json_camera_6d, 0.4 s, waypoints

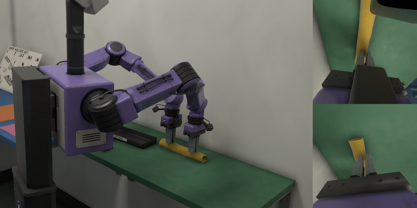R 159 198 1727, -5 96 29, -69 18 -70, 10. L 63 167 1817, -5 96 29, -69 18 -71, 9. Base. Camera 724, 5 -96 -29
{"right": {"position": [0.159, 0.198, 1.727], "rotation": [0.724, 0.236, -0.649, -0.688, 0.176, -0.704], "gripper": 0.010}, "left": {"position": [0.063, 0.167, 1.817], "rotation": [0.726, 0.232, -0.648, -0.686, 0.175, -0.706], "gripper": 0.009}, "base": [0.000, 0.000, 0.000]}

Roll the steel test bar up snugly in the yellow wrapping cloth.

{"right": {"position": [0.173, 0.196, 1.741], "rotation": [0.724, 0.236, -0.648, -0.688, 0.176, -0.704], "gripper": 0.010}, "left": {"position": [0.075, 0.163, 1.827], "rotation": [0.725, 0.233, -0.648, -0.686, 0.175, -0.706], "gripper": 0.010}, "base": [0.000, 0.000, 0.001]}
